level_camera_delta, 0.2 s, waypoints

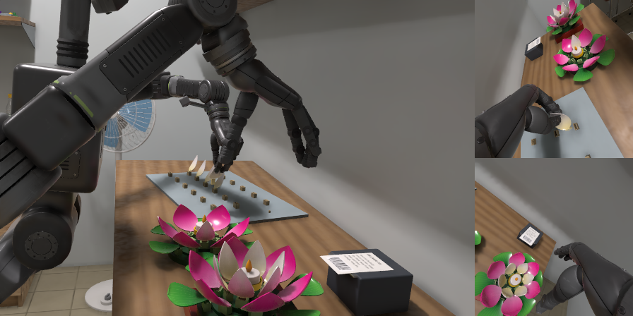R 48 123 610, 0 100 0, 97 0 25, 96, tips 15 -12 123, 21 106 124, 4 106 125, -13 107 122, -28 104 102. L -34 282 1197, -9 99 10, -57 -13 81, 0, tips 15 -39 124, 24 -50 125, 6 -51 125, -10 -43 56, -22 -42 51. Base. Camera 425, 1 21 98, 100 -6 0

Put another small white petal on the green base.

R501500500t500500500 L482495440498583502501t501487495i498507497m500506497r500500500l501501501 B500500500
